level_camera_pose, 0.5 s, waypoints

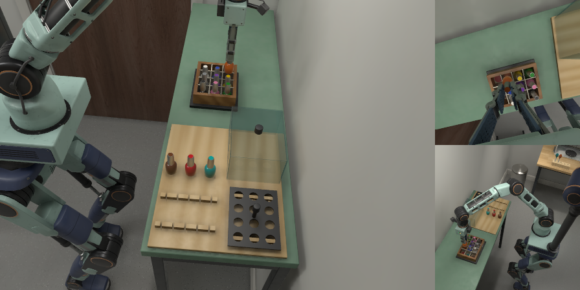R 84 634 937, 0 100 0, -5 0 -100, 16. Camera 779, 5 76 65, 100 -7 0
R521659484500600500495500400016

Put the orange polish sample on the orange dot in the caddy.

R521670484500600501495501400000
